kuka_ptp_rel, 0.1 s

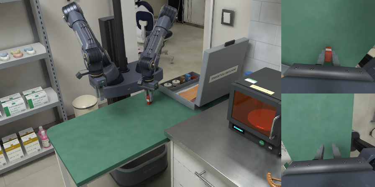R joints 19 9 3 108 -23 59 -95, 379 -355 160, 0 0 -100, -100 -1 0, 27. L joints -29 51 12 104 -37 46 0, 372 -53 36, 0 1 -100, -93 -37 0, 19. Torso joints 533. Base. Camera 1493 -766 804, -76 44 -48, 53 84 -6

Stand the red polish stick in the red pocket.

L: PTP_REL {A1 0.03, A2 -0.26, A3 0.09, A4 0.06, A5 0.11, A6 0.19, A7 -0.09}
L: GRIP(0.0)
